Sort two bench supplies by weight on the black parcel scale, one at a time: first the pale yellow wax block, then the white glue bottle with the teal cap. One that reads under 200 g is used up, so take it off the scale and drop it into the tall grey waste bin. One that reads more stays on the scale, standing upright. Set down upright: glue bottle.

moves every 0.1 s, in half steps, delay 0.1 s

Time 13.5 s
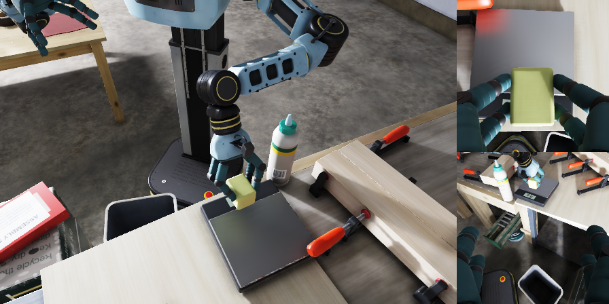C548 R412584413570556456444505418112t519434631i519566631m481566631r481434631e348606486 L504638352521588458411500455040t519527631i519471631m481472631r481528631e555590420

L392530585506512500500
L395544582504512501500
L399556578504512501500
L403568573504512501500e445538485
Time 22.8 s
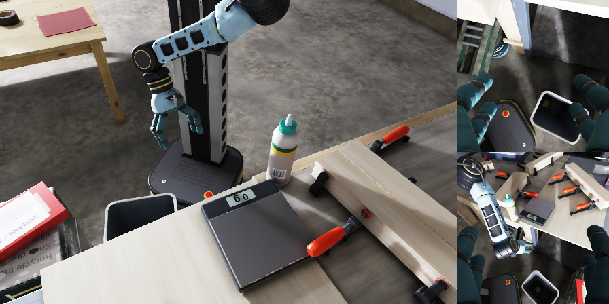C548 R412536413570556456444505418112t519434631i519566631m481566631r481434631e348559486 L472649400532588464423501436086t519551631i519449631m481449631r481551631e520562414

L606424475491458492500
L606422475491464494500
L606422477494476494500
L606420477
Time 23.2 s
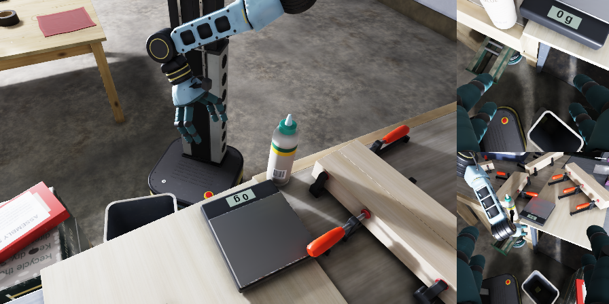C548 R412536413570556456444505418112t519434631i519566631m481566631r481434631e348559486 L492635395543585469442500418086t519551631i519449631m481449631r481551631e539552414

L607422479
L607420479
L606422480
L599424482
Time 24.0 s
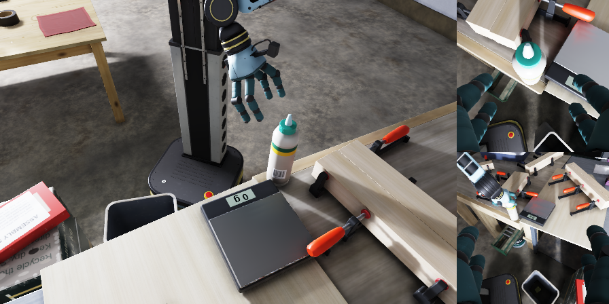C548 R413536413570556456444505418112t519434631i519566631m481566631r481434631e348559486 L523612388545584470445500417086t519551631i519449631m481449631r481551631e565535427

hold
hold
hold
hold
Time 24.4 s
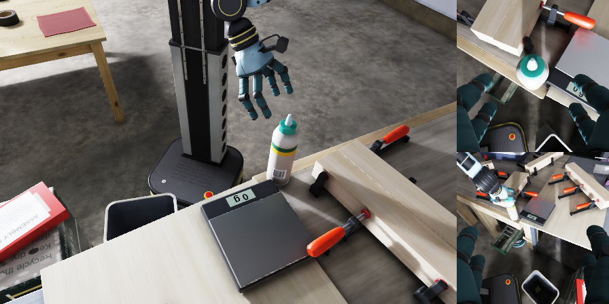C548 R413536413570556456444505418112t519434631i519566631m481566631r481434631e348559486 L526610388546584470445500417086t519551631i519449631m481449631r481551631e567534429

hold
hold
L499500504
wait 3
L507516498
L515536493
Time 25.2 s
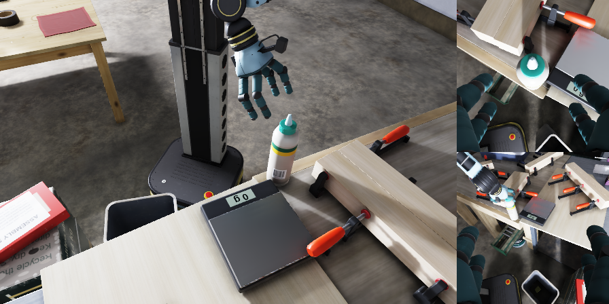C548 R413536413570556456444505418112t519434631i519566631m481566631r481434631e348559486 L526610388546584470445500417086t519551631i519449631m481449631r481551631e567534429

L525562486
L532582481
L537592480
L537590480e483520486
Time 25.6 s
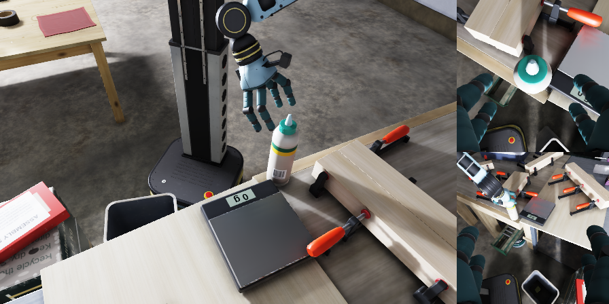C548 R413536413570556456444505418112t519434631i519566631m481566631r481434631e348559486 L529619386546584470445500416086t519551631i519449631m481449631r481551631e566536428

L531574483
L522556488499500501500
L513532496
L506514500
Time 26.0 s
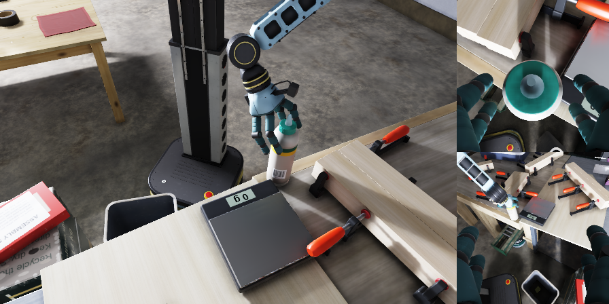C548 R413536413570556456444505418112t519434631i519566631m481566631r481434631e348559486 L535634382546584470445500416086t519551631i519449631m481449631r481551631e563540426

hold
hold
hold
Lt500495500i500504500m500504500r500495500
hold
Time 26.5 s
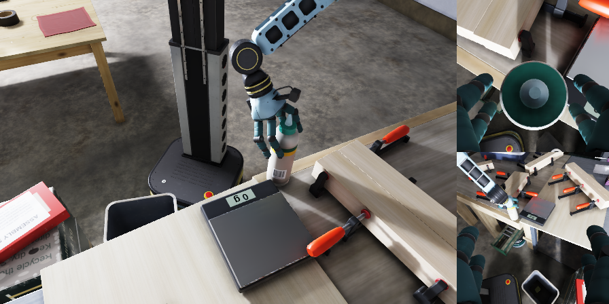C548 R413536413570556456444505418112t519434631i519566631m481566631r481434631e348559486 L535635382546584470445500416086t519551631i519449631m481449631r481551631e563540426

Lt500495500i500504500m500504500r500495500
Lt500495500i500504500m500505500r500495500
Lt500495500i500504500r500495500
Lt500495500i500504500m500505500r500495500
Lt500495500i500504500m500505500r500495500
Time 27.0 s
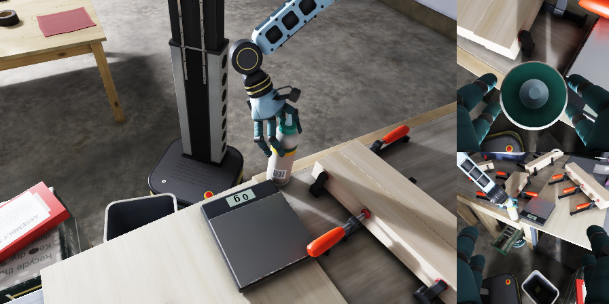C548 R413536413570556456444505418112t519434631i519566631m481566631r481434631e348559486 L535635382546584470445500416073t519544631i519454631m481455631r481545631e563540426

Lt500495500i500505500m500505500r500495500
Lt500495500m500505500r500495500
Lt500495500i500505500m500505500r500495500
Lt500495500i500505500m500505500r500495500
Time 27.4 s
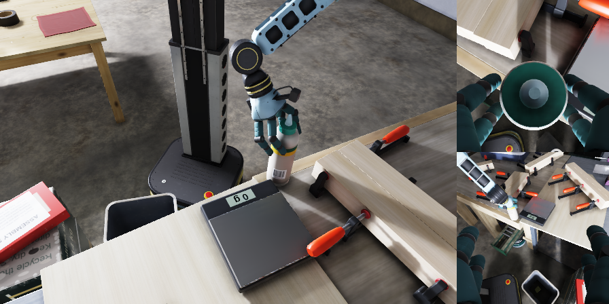C548 R413536413570556456444505418112t519434631i519566631m481566631r481434631e348559486 L535635382546584470445500416063t519538631i519459631m481460631r481539631e563540426

Lt500495500i500505500m500505500r500495500
Lt500499500i500505500m500505500r500495500
Lt500501500i500505500m500505500r500495500
Li500505500m500505500r500495500
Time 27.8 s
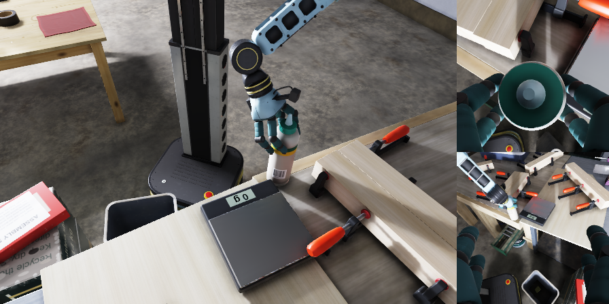C548 R413536413570556456444505418112t519434631i519566631m481566631r481434631e348559486 L535635382546584470445500416054t519534631i519464631m481465631r481534631e563540426

Li500505500m500505500r500495500
Lt500499500i500502500m500502500r500498500
Lt500491499i500513498m500513498r500487498
Lt500483497i500524494m500524494r500476494
Lt500479495i500531490m500531490r500469490
L499488501
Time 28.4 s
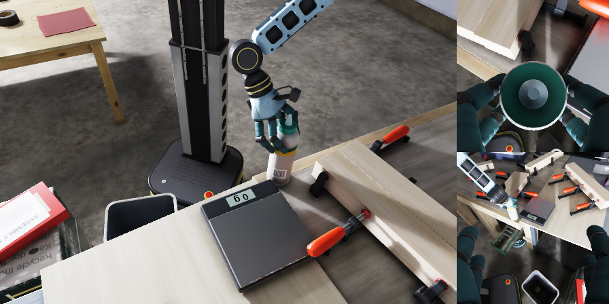C548 R413536413570556456444505418112t519434631i519566631m481566631r481434631e348559486 L535635382546584470445500416048t519533631i519468631m481469631r481531631e563540426

L499468501
L499440501
L497412500
L494396489500502500500
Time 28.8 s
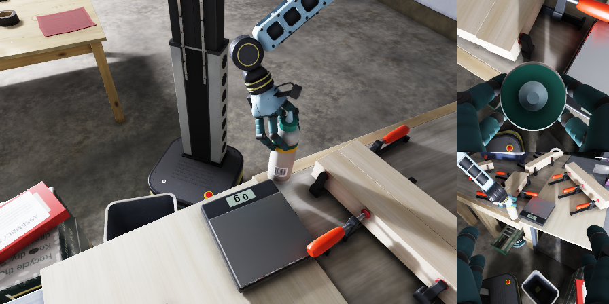C548 R413536412570556456444505418112t519434631i519566631m481566631r481434631e348559486 L535629381545584470445500416046t519532631i519469631m481470631r481530631e566537429

L488394466500508500500
L479414438499516499500
L473444413499526499500
L468468396499532499500
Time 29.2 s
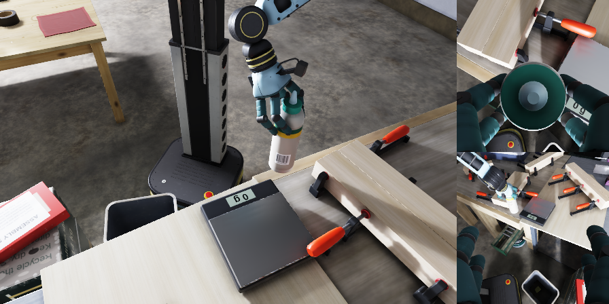C548 R413536413570556456444505418112t519434631i519566631m481566631r481434631e348559486 L534614376544584468442500419046t519532631i519469631m481470631r481530631e568534430

L465482387499534499500
L465490387499534499500
L463494386497534500500e451502453
L462500390497536500500e447506454
